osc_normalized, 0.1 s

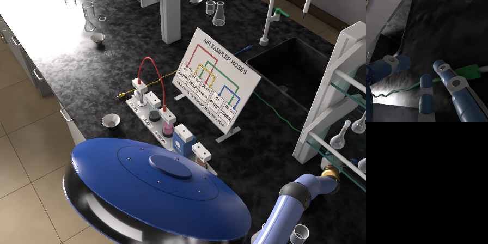R 880 75 858, 90 28 -33, -27 -24 -93, 29, tips 0 -33 145, 13 12 155, -15 8 155. Base. Camera -266 -64 2152, 48 44 -76, 67 -74 0

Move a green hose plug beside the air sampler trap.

[0.002, 0.003, -0.021, 0.007, -0.004, -0.021, 0.59, 0.000, 0.000, 0.000, 0.000, 0.000, 0.000, 0.000, 0.000, 0.000, 0.000, 0.000, 0.000]
